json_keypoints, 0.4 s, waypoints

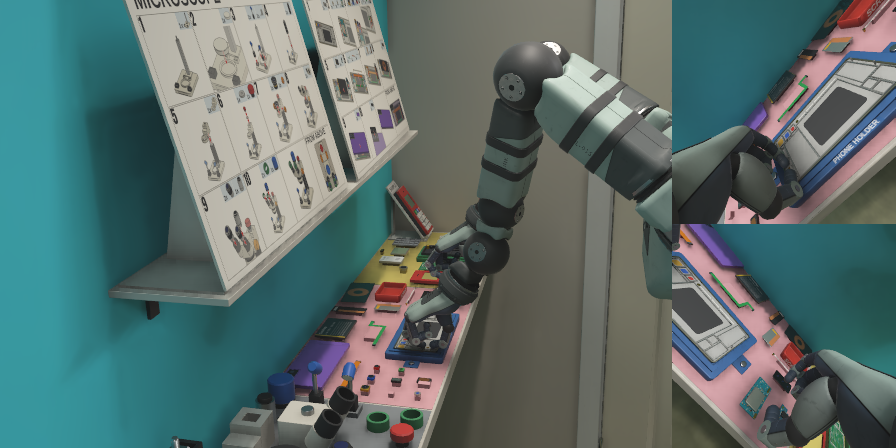R 456 -135 50, -1 1 -100, 100 -1 -1, 21, tips 14 16 91, 14 62 91, 5 37 63, -9 34 55. L 459 91 13, -1 1 -100, -100 -8 1, 0, tips 15 -29 91, 15 -47 92, 5 -38 53, -8 -36 46. Base. Camera 210 1266 591, 31 -91 -28, -95 -31 -5
{"right": {"points": [456.5, -135.8, 170.2, 435.2, -134.9, 50.4, 476.0, -135.2, 50.1], "thumb": [13.8, 16.1, 90.8], "index": [14.0, 62.3, 91.3], "middle": [5.1, 36.6, 62.6], "ring": [-8.6, 33.9, 55.4]}, "left": {"points": [460.3, 90.7, 133.0, 449.2, 90.7, 13.1, 469.4, 92.2, 12.9], "thumb": [15.0, -29.5, 90.8], "index": [15.5, -47.0, 91.7], "middle": [5.2, -37.6, 52.6], "ring": [-8.4, -36.1, 46.4]}, "base": [0.0, 0.0, 0.000]}

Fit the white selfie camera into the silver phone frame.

{"right": {"points": [456.4, -135.7, 170.1, 435.0, -134.8, 50.3, 476.0, -135.1, 50.0], "thumb": [13.8, 15.2, 90.4], "index": [13.7, 62.2, 91.3], "middle": [5.6, 36.3, 62.3], "ring": [-8.6, 33.1, 55.4]}, "left": {"points": [460.2, 90.6, 133.2, 446.0, 90.4, 13.3, 472.1, 92.4, 13.0], "thumb": [14.7, -24.4, 90.7], "index": [15.2, -53.2, 91.6], "middle": [5.2, -36.6, 56.6], "ring": [-8.4, -34.6, 49.8]}, "base": [0.0, -0.2, 0.000]}
